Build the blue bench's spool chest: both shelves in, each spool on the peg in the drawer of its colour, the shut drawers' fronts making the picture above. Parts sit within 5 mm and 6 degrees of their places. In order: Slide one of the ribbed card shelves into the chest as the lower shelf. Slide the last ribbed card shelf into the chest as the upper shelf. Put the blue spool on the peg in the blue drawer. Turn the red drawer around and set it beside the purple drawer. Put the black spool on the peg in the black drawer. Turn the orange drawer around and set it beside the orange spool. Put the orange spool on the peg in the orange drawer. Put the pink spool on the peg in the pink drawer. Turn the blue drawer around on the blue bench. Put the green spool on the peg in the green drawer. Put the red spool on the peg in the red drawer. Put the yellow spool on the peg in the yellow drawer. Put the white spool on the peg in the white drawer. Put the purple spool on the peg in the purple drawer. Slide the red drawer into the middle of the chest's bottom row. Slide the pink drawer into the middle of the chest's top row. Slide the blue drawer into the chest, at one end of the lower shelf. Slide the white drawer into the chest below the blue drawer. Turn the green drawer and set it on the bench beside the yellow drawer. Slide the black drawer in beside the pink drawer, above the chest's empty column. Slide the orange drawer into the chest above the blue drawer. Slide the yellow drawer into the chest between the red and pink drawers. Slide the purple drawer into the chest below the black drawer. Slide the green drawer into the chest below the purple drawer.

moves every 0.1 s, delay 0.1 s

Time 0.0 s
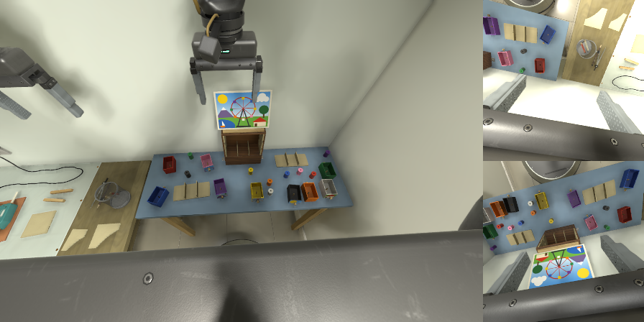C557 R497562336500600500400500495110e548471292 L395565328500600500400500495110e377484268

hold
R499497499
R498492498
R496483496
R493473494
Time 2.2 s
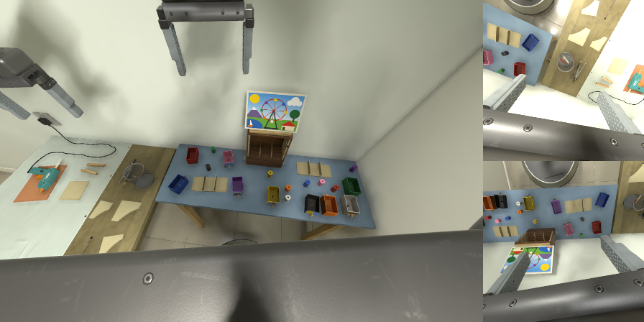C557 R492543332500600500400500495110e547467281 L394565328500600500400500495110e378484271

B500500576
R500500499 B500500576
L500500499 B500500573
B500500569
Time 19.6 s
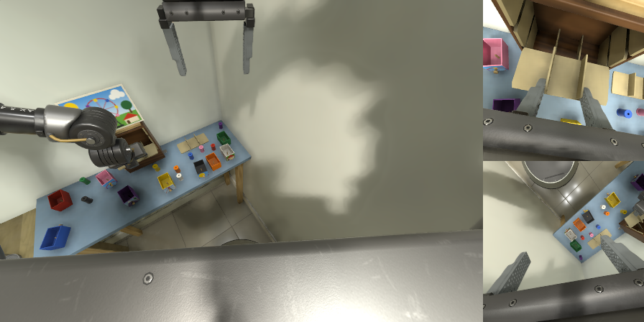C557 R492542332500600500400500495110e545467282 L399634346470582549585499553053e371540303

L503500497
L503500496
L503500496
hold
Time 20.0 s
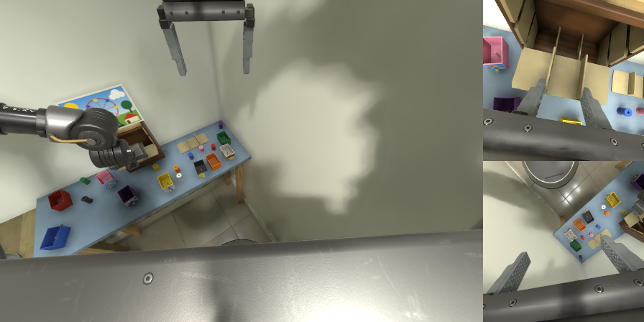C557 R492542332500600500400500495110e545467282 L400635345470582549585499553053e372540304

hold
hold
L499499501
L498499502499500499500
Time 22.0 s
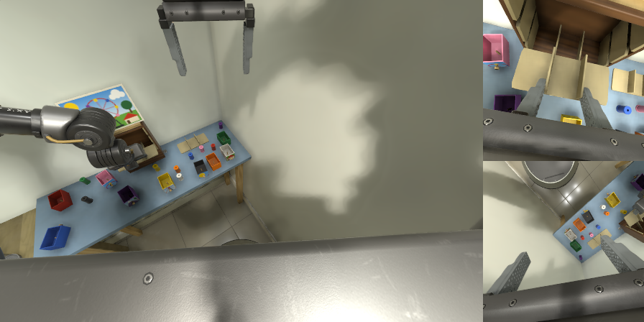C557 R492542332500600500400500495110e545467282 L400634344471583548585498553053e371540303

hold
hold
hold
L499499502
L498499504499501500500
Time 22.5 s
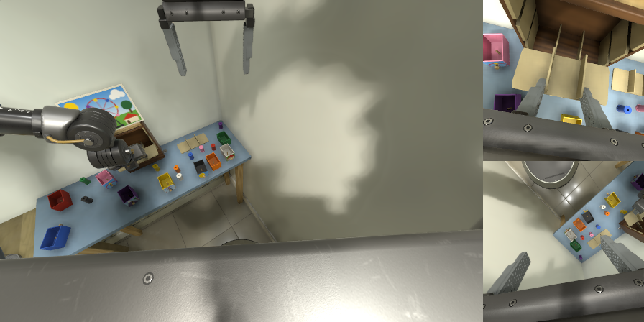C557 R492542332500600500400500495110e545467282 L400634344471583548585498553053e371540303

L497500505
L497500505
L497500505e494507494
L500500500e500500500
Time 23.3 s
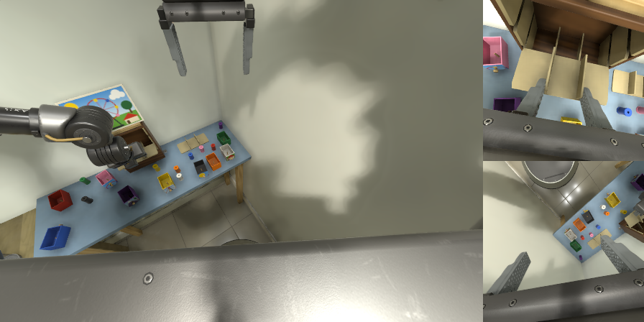C557 R492543332500600500400500495110e545467282 L399635346472583548585499553053e370540302

hold
L501499498
L502500497
L503500496
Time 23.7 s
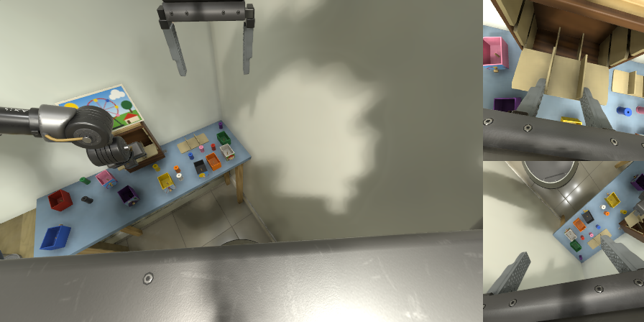C557 R492543332500600500400500495110e545467282 L399634345472583548585499552053e370540302

L503500496
L502499497
hold
hold
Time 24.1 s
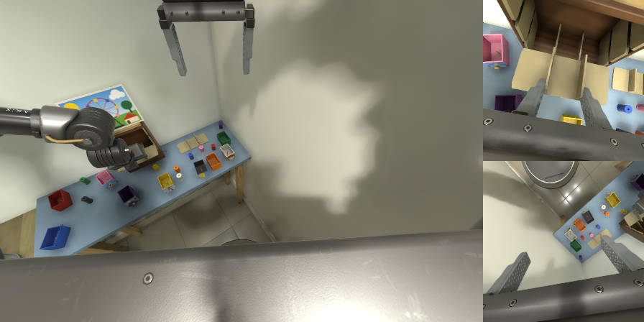C557 R492543332500600500400500495110e545467282 L400634344472583548585499552053e370540302

hold
L500500502501500500500
L499501504503500501500
L498501505504500502500
L497500505
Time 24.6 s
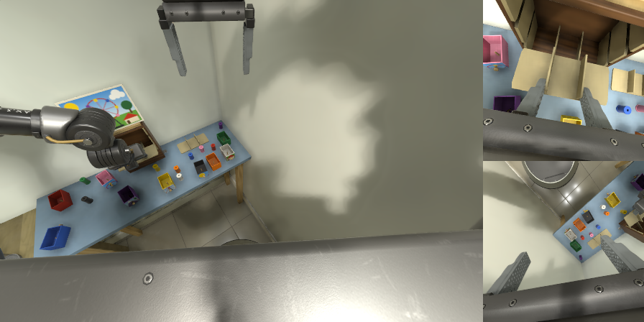C557 R492543332500600500400500495110e545467282 L400635345471582549585498552053e370541303

L497500505
L497500504
L497500504
L500500500500500500500
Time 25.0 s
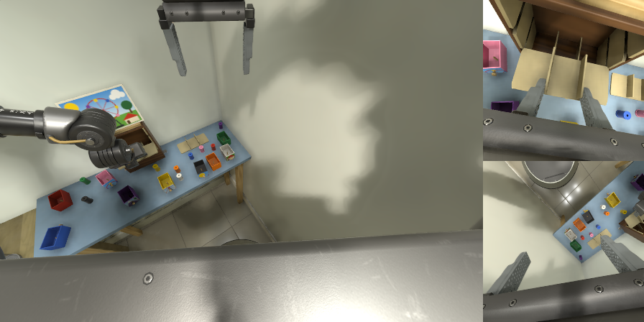C557 R492543332500600500400500495110e545467282 L398635347470581551585498553054e370541303

hold
hold
hold
hold
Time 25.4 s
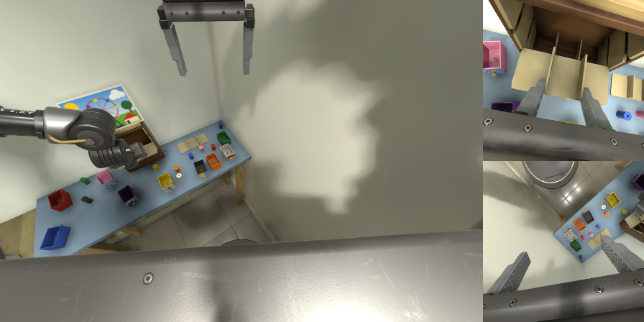C557 R492543332500600500400500495110e545467282 L398635347470581551585498553053e370541303

L500500500
hold
L499500502
L498501505e495506494
L495501509e492510492
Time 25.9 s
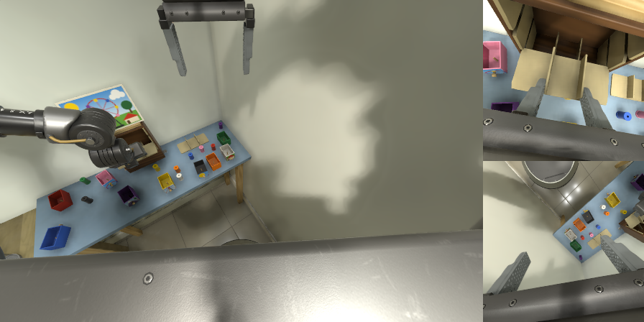C557 R492543332500600500400500495110e545467282 L398635348470581551585499553054e370542302

L492501512e491508490
L490501515501501500500
L489501516
L490500516
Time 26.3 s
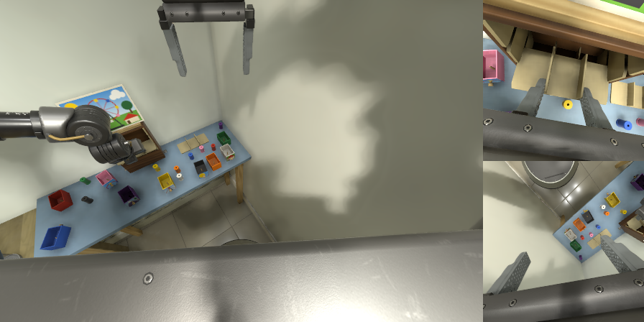C557 R492543332500600500400500495110e545467282 L395635353470580551585499552054e367545300

L491499515
L492500512501500500500
L493500509
L495500506
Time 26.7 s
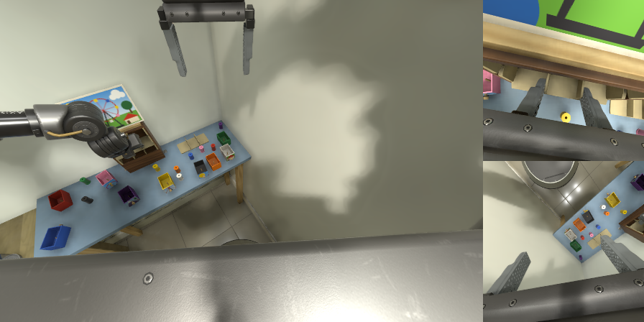C557 R492543332500600500400500495110e545467282 L391635359470580552585498552054e365546298

L498500504
hold
hold
hold
L500500500500500500514
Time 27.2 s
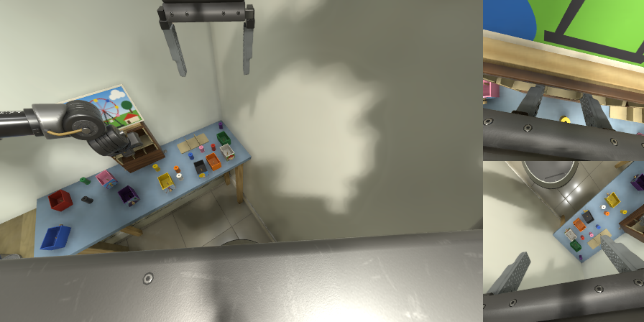C557 R492543332500600500400500495110e545467282 L390635361470580552585498552054e365546297

hold
hold
hold
hold
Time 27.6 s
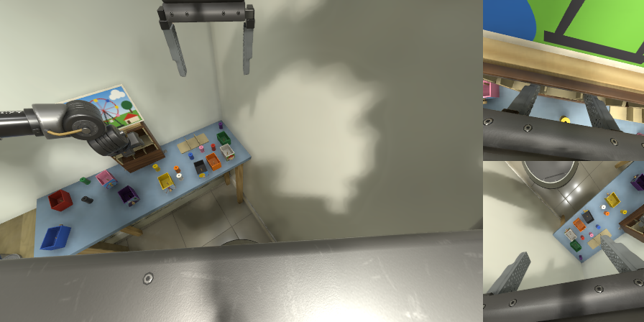C557 R492543332500600500400500495110e545467282 L390635361470580552585498552068e365546297

hold
L502500497
L505500493
L510500487
L516501485
L523504490501500501500
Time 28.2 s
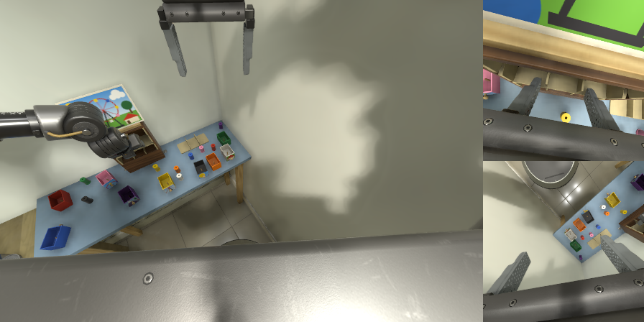C557 R492543332500600500400500495110e545467282 L393636357470580552586498552068e366546299

L530507498
L535511511501500502500e538506537
L539514521502500502500e546508539
L541515526503500502500
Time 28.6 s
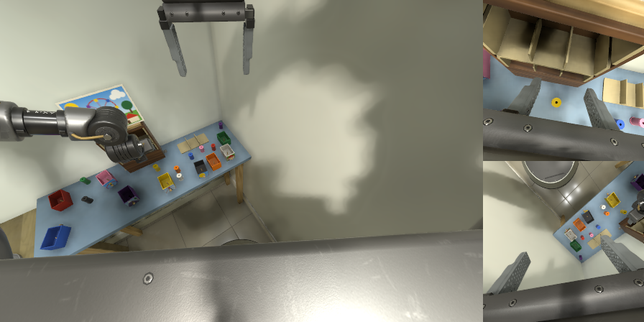C557 R492542332500600500400500495110e545467282 L406639358469578554586499552068e381549313

L541515526503500502500
L541515526502499502500
L541515526502499502500
L542515527503500502500
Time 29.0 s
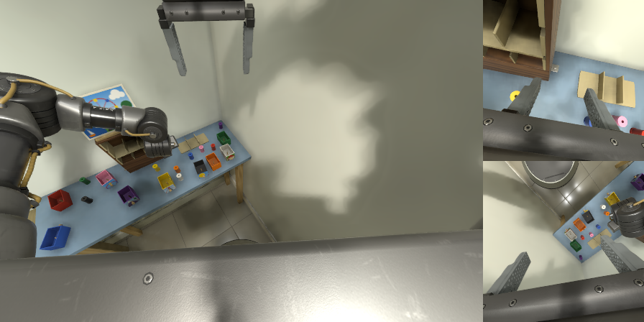C557 R492542332500600500400500495110e545467282 L421645368466575556585499552068e397554322

L540514526503500502500
L537513524503500502500e544513512
L531511520
L522508514502500501500
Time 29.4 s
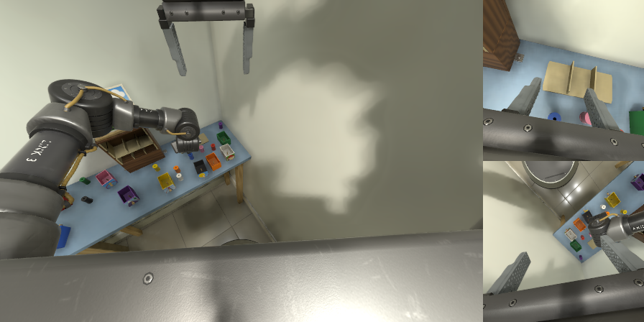C557 R492543332500600500400500495110e545467282 L439652379464572559585500553068e418562329

L513505508
L506502504
L502500501500501500500
hold
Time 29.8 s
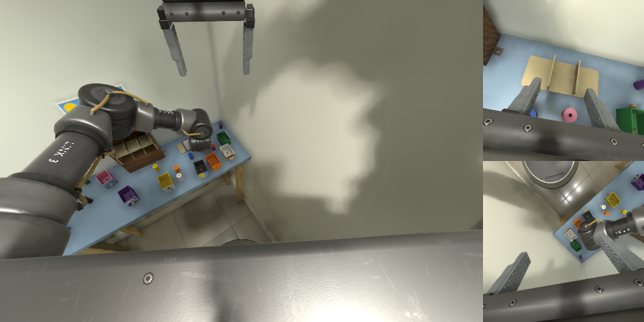C557 R492543332500600500400500495110e545467282 L446654383463571560585500553068e426565330

hold
L499503501
L497507503
L496512505500499500500
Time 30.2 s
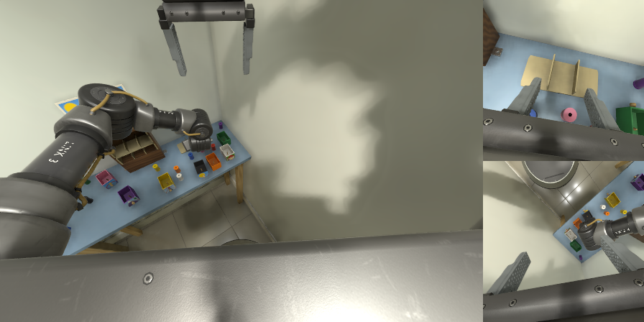C557 R492543332500600500400500495110e545467282 L446654384463571560585500552068e426565330

L495515507
L496515507
L496514506
L498510504
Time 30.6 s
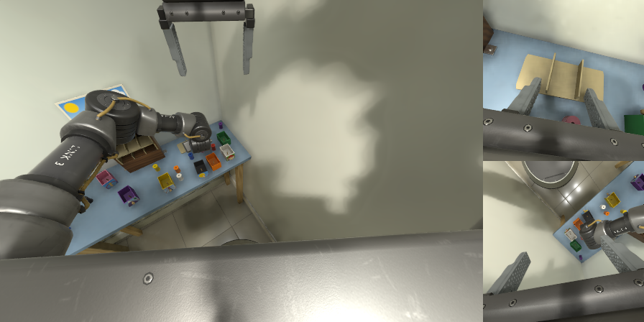C557 R492543332500600500400500495110e545467282 L444660386462571560585500553068e426569329

L498506503500500500483
L499503501
L500502500
hold
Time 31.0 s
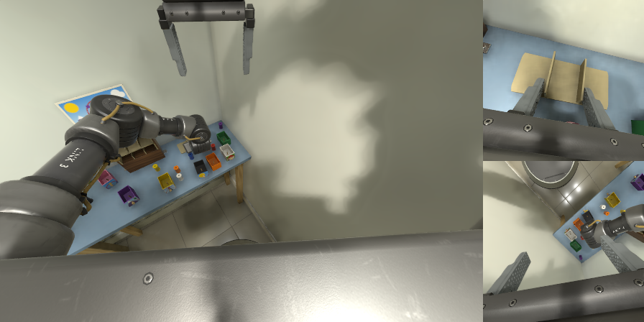C557 R492543332500600500400500495110e545467282 L443664388462571560585500553054e427571329

hold
L500501500
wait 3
L500497500
L499492498
L497484491
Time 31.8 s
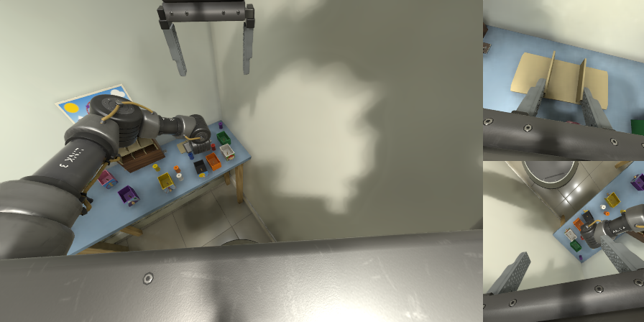C557 R492543332500600500400500495110e545467282 L443662387462571559585500553053e426570329

L495479483
L492476471e484483500
L489476462e483482500
L488476456e491476502
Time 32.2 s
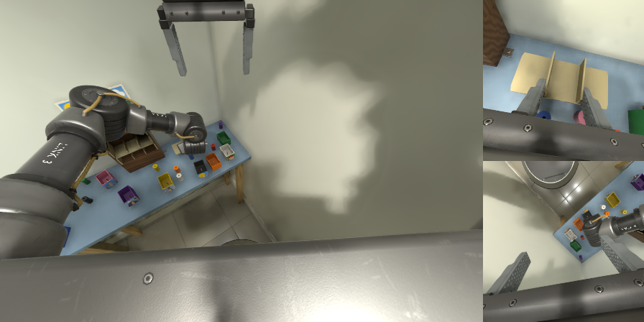C557 R492543332500600500400500495110e545467282 L439653376463571560585500553053e419563329

L487477454e505468504
L484478453e516461506
L482477455e522460505
L475476462e520459502
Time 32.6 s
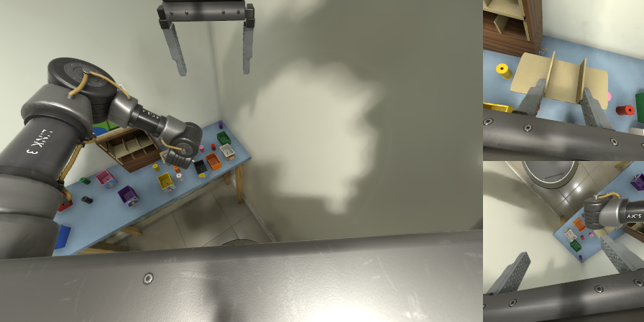C557 R492543332500600500400500495110e545467282 L434644358463571560585499552053e421552330

L468475469e509461498
L460474476e483468493
L455474482e456475487
L454475487e441478480
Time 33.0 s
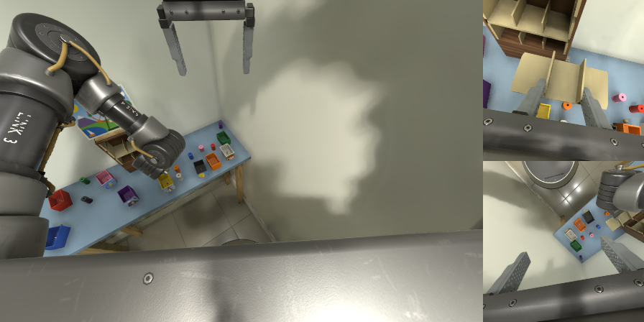C557 R492542332500600500400500495110e545467282 L419633346463571560585500553053e422536329

L457477490
L465481495
L474487501
L484493504
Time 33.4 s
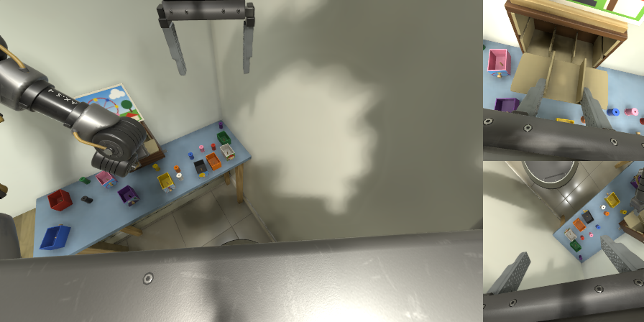C557 R492542332500600500400500495110e546467282 L402624344463571560585500553053e393526317

L492497505
L497499504
hold
hold
